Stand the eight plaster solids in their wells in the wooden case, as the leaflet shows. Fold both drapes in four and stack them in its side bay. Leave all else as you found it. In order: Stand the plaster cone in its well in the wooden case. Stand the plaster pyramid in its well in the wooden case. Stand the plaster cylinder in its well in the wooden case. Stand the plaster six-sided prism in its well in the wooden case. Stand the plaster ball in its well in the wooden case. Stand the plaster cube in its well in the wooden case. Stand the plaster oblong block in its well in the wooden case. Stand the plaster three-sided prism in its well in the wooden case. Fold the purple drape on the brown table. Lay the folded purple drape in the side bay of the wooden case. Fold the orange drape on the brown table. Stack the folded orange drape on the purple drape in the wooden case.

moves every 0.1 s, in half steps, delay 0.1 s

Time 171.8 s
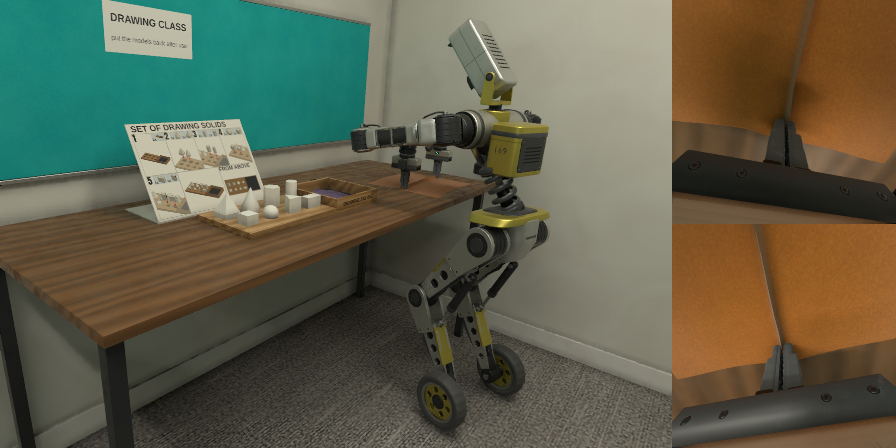C518 R626605782500600500419500559002e695535764 L579604716500600500581500441002e530550663

R500468500 L500468500
R500460500 L500458500
R500472500 L500472500
hold
hold
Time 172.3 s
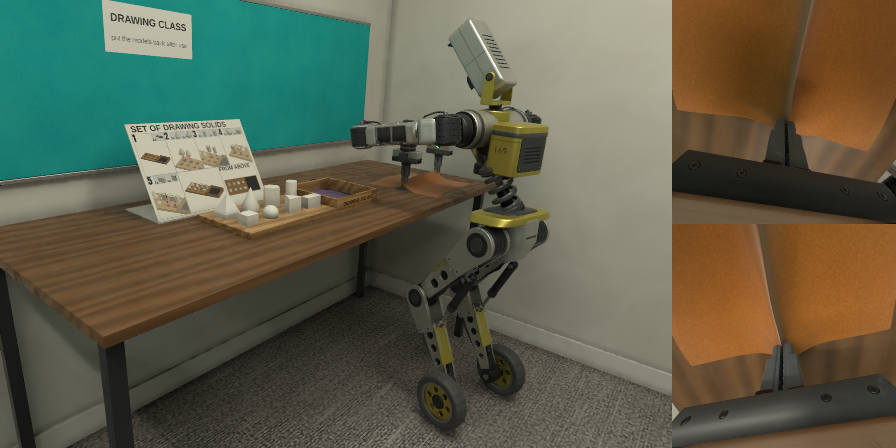C518 R626598782500600500419500559002e696533764 L579597716500600500581500441002e529547664

L500500500
R500496500 L500496500
R499474501 L499474501
R499448501 L497448500
R499428501499500499500e499470499 L496428502
R497420503e497462497 L496420502
